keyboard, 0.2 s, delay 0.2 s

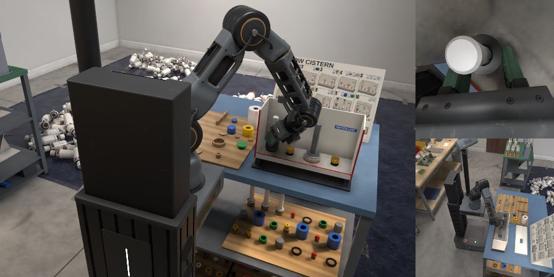R 256 591 1089, -32 78 54, 86 0 51, 47. Base. Camera 701, 2 48 88, 100 -3 0

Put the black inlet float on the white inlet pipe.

> d1 r39 z15
